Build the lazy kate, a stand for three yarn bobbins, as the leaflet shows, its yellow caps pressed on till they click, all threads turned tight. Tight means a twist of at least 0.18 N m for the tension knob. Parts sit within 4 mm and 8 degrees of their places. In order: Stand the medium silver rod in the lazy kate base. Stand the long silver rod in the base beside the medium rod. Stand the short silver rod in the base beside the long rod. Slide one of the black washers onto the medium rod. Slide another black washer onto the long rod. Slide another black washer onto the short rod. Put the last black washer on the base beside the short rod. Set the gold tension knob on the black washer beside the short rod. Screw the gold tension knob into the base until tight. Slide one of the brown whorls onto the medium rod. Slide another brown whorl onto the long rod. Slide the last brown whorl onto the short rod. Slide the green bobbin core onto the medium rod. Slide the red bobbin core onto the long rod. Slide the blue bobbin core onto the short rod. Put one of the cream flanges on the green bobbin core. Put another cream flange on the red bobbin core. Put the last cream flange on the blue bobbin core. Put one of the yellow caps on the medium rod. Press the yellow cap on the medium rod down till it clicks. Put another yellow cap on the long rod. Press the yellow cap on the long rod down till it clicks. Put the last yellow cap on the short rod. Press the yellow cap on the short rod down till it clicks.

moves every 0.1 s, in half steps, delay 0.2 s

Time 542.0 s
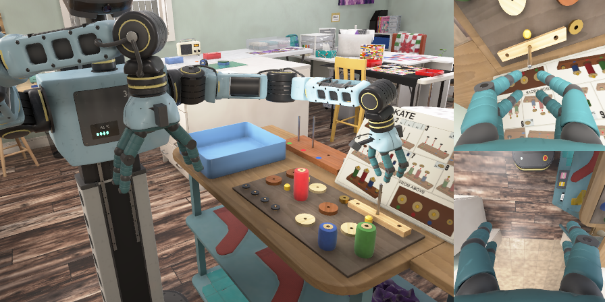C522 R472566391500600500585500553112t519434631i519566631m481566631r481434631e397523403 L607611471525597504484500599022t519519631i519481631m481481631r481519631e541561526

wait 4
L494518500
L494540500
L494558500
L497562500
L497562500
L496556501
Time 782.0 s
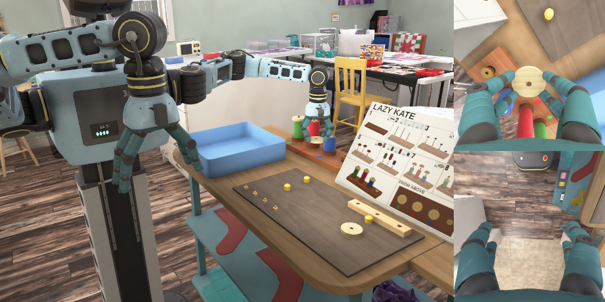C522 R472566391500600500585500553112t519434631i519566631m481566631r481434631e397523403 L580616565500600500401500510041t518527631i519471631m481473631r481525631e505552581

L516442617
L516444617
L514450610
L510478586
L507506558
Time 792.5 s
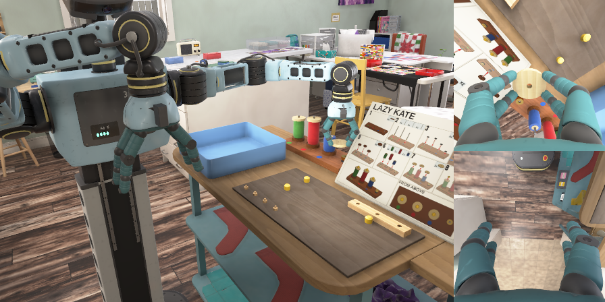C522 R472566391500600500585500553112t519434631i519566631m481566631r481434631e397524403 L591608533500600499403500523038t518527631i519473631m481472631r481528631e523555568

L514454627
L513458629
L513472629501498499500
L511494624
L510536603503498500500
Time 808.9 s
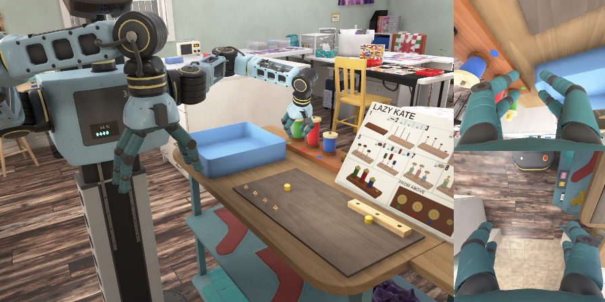C522 R472566391500600500585500553112t519434631i519566631m481566631r481434631e397524403 L562614566496592538401501489031t519524631i519477631m481476631r481523631e499549584

L455548381497496500500
L456548383497496500500
L459546385499496501500
L462542400497496503500
L469534418
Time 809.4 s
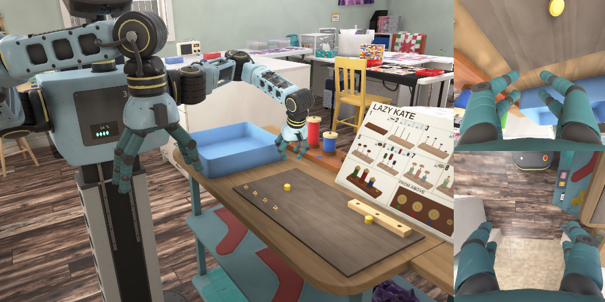C522 R472566391500600500585500553112t519434631i519566631m481566631r481434631e397524403 L553625541496592538401501486031t519524631i519477631m481476631r481523631e510552579

L476522445497498500500
L484510470
hold
hold
hold
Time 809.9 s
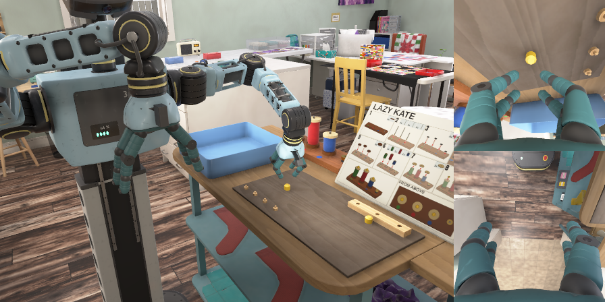C522 R472566391500600500585500553112t519434631i519566631m481566631r481434631e397524403 L547632525494593537401500484031t519524631i519477631m481476631r481523631e521555570

hold
hold
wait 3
L500516500
L500534500e513510490
L499548501
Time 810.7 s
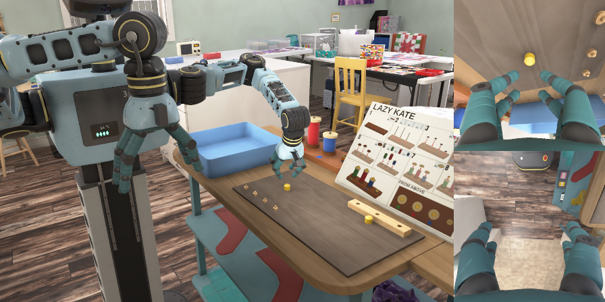C522 R472566391500600500585500553112t519434631i519566631m481566631r481434631e397524403 L547632524494593537401500484031t519524631i519477631m481476631r481523631e521555570

L499546501
L499532501
hold
hold
Lt500494500i500505500m500506500r500495500
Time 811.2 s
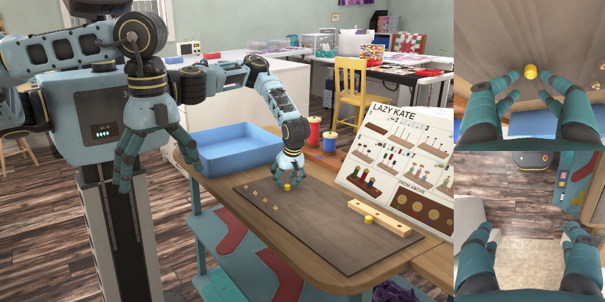C522 R472566391500600500585500553112t519434631i519566631m481566631r481434631e397524403 L547641524494593537401500484031t519524631i519477631m481476631r481523631e523556568

hold
Lt500494500i500505500m500506500r500495500
Lt500495500i500505500m500506500r500495500
Lt500498500i500501500m500502500r500499500
Lt500496498i500506498m500506498r500494498
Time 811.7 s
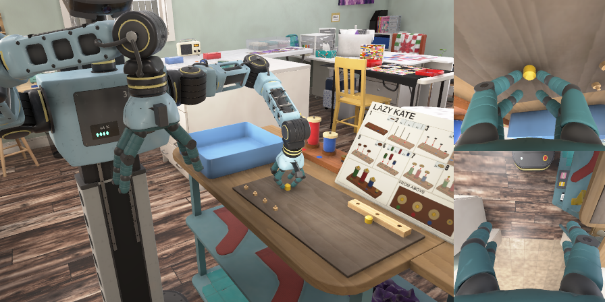C522 R472566391500600500585500553112t519434631i519566631m481566631r481434631e397524403 L547641524494593537401500484019t519517631i519482631m481482631r481519631e523556568

Lt500495498i500507498m500506498r500494498
Lt500495498i500508498m500506498r500493498
Lr500496499
hold
hold
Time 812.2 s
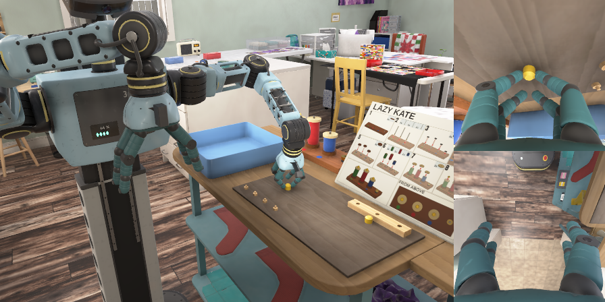C522 R472566391500600500585500553112t519434631i519566631m481566631r481434631e397524403 L547641524494593537401500484016t519515631i519483631m481490629r481511629e523556568

L500476506
L504454516
L517440542
L530438572500502500500
L541440598e441490548
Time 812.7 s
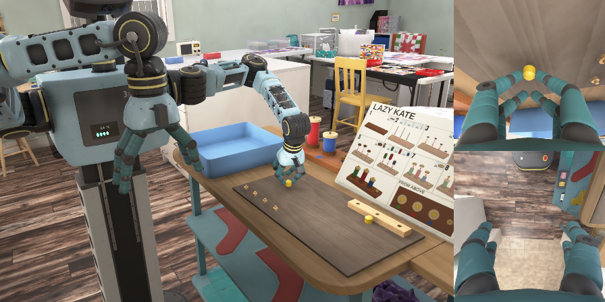C522 R472566391500600500585500553112t519434631i519566631m481566631r481434631e397524403 L548636526495593536401500484016t519515631i519483631m481491629r481510629e522556569

L547442609501504501500e441492542
Re504500501 L549446612e448492535
L549446612503504500500e456492527
L549444612
L548446613501504499500
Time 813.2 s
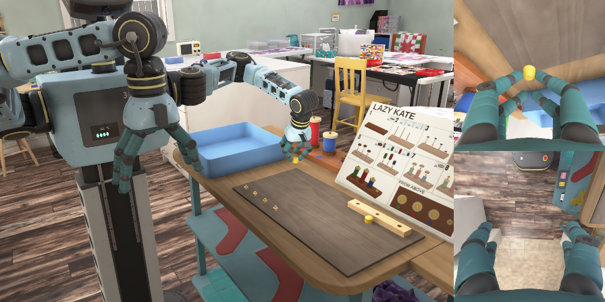C522 R472566391500600500585500553112t519434631i519566631m481566631r481434631e397524403 L558624546494593536401499486016t519515631i519483631m481491629r481510629e510553579

L549444615
L549444615501504499500
L549444615
L549444612504504499500e503492497
L549444612504504499500e513494493
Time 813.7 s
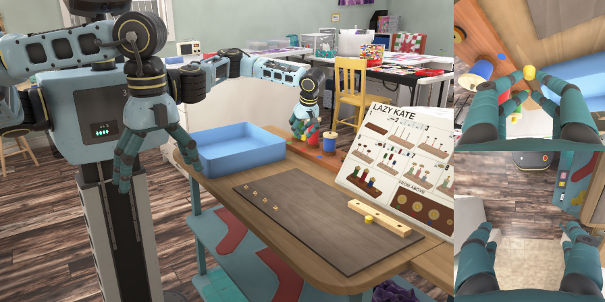C522 R472566391500600500585500553112t519434631i519566631m481566631r481434631e397523403 L569613570495593536401499488016t519515631i519483631m481491629r481510629e503550583

L549444612e516498490
L548446610501504499500
L547448606501504499500
L538456589
L530466569504504499500
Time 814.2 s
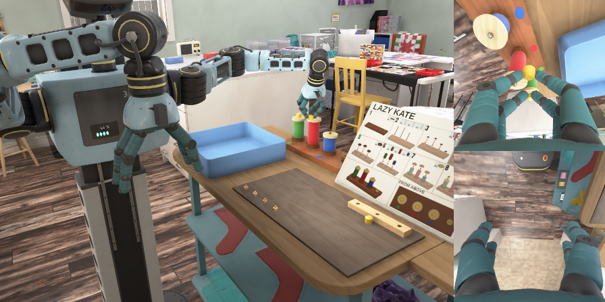C522 R472566391500600500585500553112t519434631i519566631m481566631r481434631e397524403 L580601594496593536400499490016t519515631i519483631m481491629r481510629e505549581

L516478541
L507488518
hold
L499498501501500499500
hold
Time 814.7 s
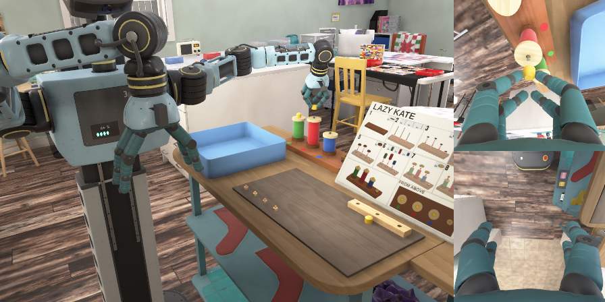C522 R472566391500600500585500553112t519434631i519566631m481566631r481434631e397524403 L586596605497593537400499492016t519515631i519483631m481491629r481510629e511548578

hold
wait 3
L497514500
L497530500
L497538500
L497534500
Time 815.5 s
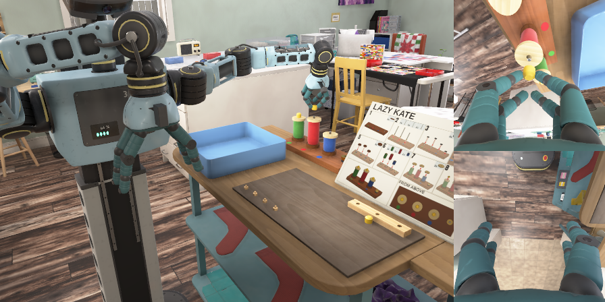C522 R472566391500600500585500553112t519434631i519566631m481566631r481434631e397524403 L586597605497593538400500492016t519515631i519483631m481491629r481510629e511548578

L497528500t500497500i500508497
L497522500
L497514500
hold
hold
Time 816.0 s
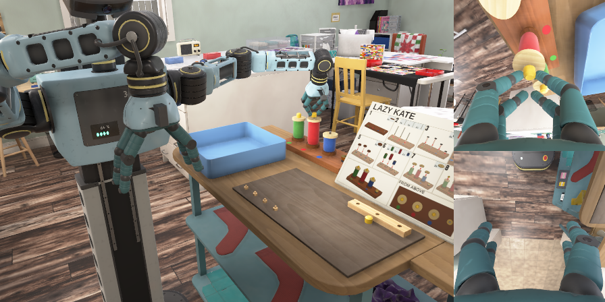C522 R472566391500600500585500553112t519434631i519566631m481566631r481434631e397524403 L586604605497593538400500492016t519516632i519484631m481491629r481510629e511550578

hold
Lt500497499i500504499
Lt500499500i500501500
L499500501t500501500i500499500m500499500r500501500
Lt500503500i500497500m500496500r500504500
Lt500505499i500496499m500495500r500505500
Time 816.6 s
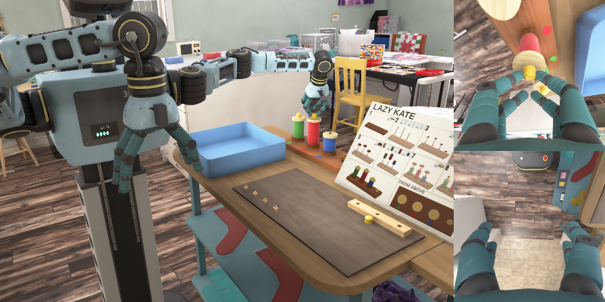C522 R472566391500600500585500553112t519434631i519566631m481566631r481434631e397524403 L586605605497593538400500492016t519516632i519484631m481491629r481510629e511551578

Lt500504500i500497500
Lt500502500i500499500m500495501r500505501
Lm500495502
Lt500499499m500495501r500504501
Lm500496501r500503501
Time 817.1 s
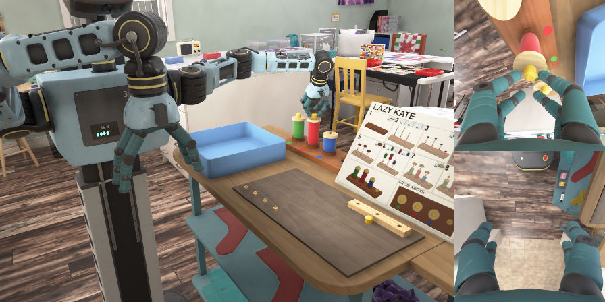C522 R472566391500600500585500553112t519434631i519566631m481566631r481434631e397524403 L586605605497593537400500492025t519521632i519480631m481486629r481515629e511551578

L497496500t500499500
L497494500
L497490500t500495500i500504500m500504500r500496500
L497486500
L497480500t500495500i500504500m500504500
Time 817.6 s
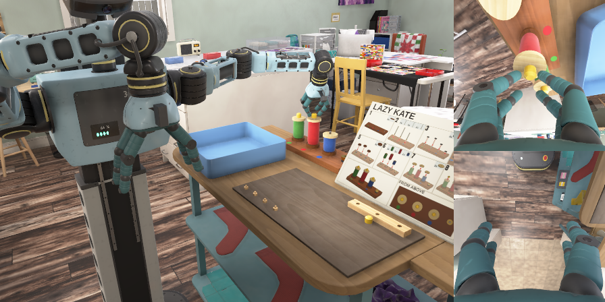C522 R472566391500600500585500553112t519434631i519566631m481566631r481434631e397524403 L586605605497593537400500492024t519520631i519480631m481480631r481519631e511551578

L497478500t500495500i500504500m500504500r500496500
L496480501t500495500i500504500m500504500
L496486501t500495500i500504501m500504501r500496501
Lt500495500i500504500m500504500r500496500
Lt500495500i500505500m500505500r500496500
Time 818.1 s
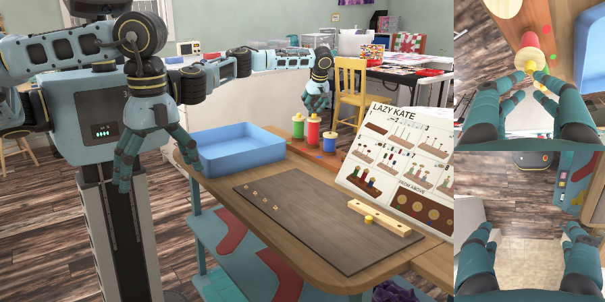C522 R472566391500600500585500553112t519434631i519566631m481566631r481434631e397524403 L586601605497593537400500492010t519512631i519486631m481486631r481514631e511550578

L497502500t500495500i500505500m500505500r500495500
L497506500i500505500m500505500r500496500
L497512500i500505500m500505500r500496500
L497514500t500498499i500504499m500503499r500497499
L499516501t500495498i500508496m500507497r500493497
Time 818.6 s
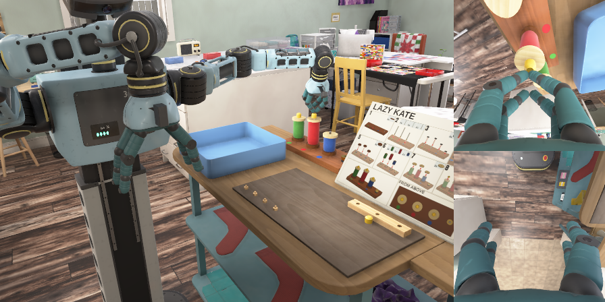C522 R472566391500600500585500553112t519434631i519566631m481566631r481434631e397524403 L586601605497593538400500492000t519505631i519491631m481493631r481508631e511550578

L500518503
L501520504
L501520504
hold
L504514504t501500500i500506498m500502498r500497498
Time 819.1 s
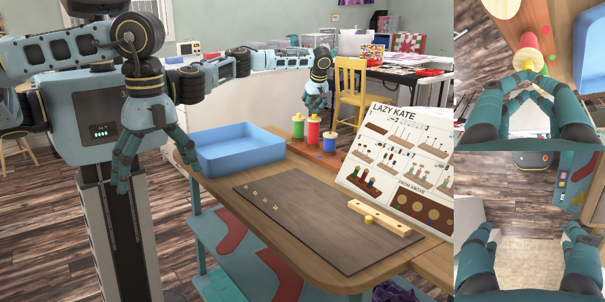C522 R471566391500600500585500553112t519434631i519566631m481566631r481434631e397524403 L585602605497593537400500492000t518503630i519490631m481494631r481507631e511550578

L504506504t501505501i500501499m500498499r500502499
L504498504t501517501i500490500m500486500r500514500
L501492504t501519501i500488500m500486500
L499490501t501518501
Lt500512501
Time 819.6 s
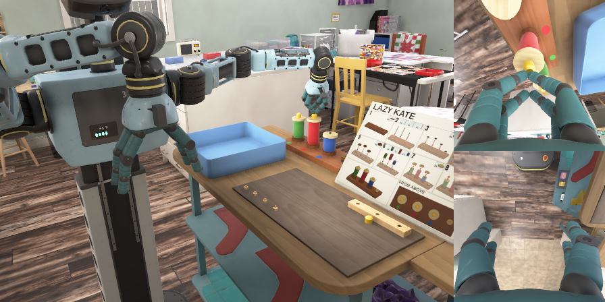C522 R472566391500600500585500553112t519434631i519566631m481566631r481434631e397524403 L586602605497593537400500492002t518507630i519489631m481490631r481510630e511550578

Lt500502500
Lt500497500
hold
Lt500497500
Lt500496500i500505500m500504500r500496500
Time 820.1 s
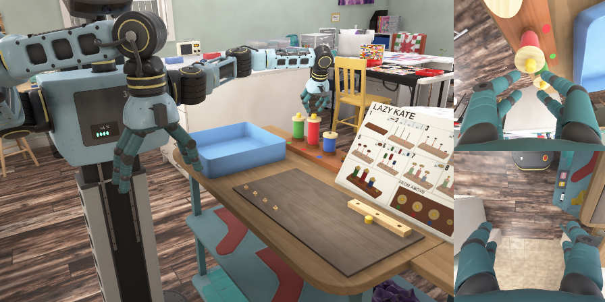C522 R472566391500600500585500553112t519434631i519566631m481566631r481434631e397524403 L586601605497593537400500492029t519524631i519479631m481479631r481521631e511549578

Lt500496500
Lt500496500i500505500m500504500r500496500
Lt500496500i500505500m500504500r500496500
Lt500496500i500505500m500504500r500496500
Lt500496500i500505500m500504500r500496500
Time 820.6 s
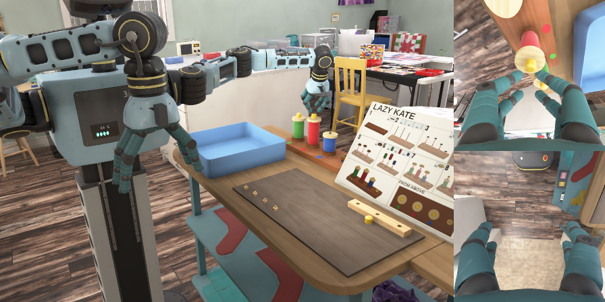C522 R472566391500600500585500553112t519434631i519566631m481566631r481434631e397524403 L586601605497593538400500492018t519518631i519483631m481483631r481517631e511549578

Lt500496500i500505500m500504500r500496500
Lt500496500i500505500m500504500r500496500
Lt500496500i500505500m500504500r500496500
Lt500496500i500505500m500504500r500496500
Lt500496500i500504500m500504500r500496500
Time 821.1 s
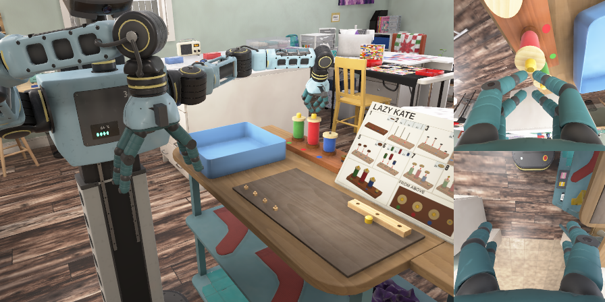C522 R472566391500600500585500553112t519434631i519566631m481566631r481434631e397524403 L586601605497593537400500492005t519512631i519490631m481488631r481511631e511549578

Lt500496500m500504500r500496500
L496500501i500501499m500502500r500498500
L496506501t500496498i500507497m500505498r500495498
L497512500i500508497m500505498r500495498
L497514500
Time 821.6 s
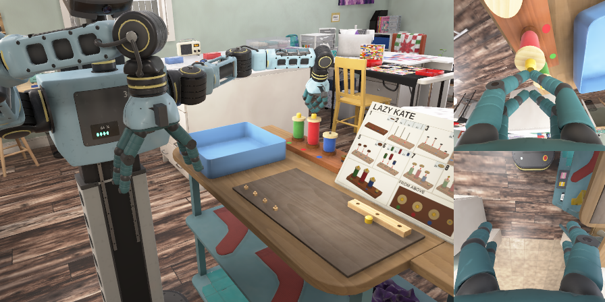C522 R472566391500600500585500553112t519434631i519566631m481566631r481434631e397524403 L586601605497593538400500492000t519507631i519493632m481493631r481507631e511549578

L497516500t500495498i500509496m500506497r500494497
L499522501
L501526504i500509497
hold
L504522507t500496499i500507497m500504498r500495498
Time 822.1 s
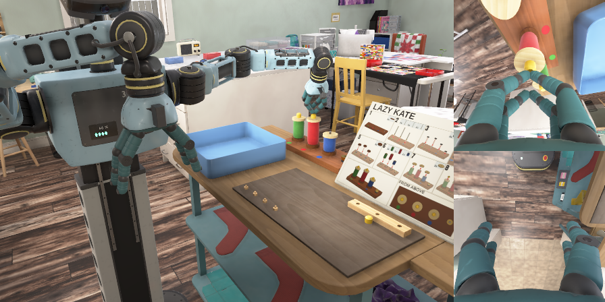C522 R471566390500600500585500553112t519434631i519566631m481566631r481434631e397524403 L585602605497593537400500492000t519507631i519494631m481494630r481506631e511550578

L506512506t500501500i500501499m500499500r500501500
L504502507t500510500i500490500m500489500r500511500
L504494507t500514501i500485501m500486501r500515501
R500498503 L500486503t500513501i500484501
Lt500506500i500490500m500493500r500507500
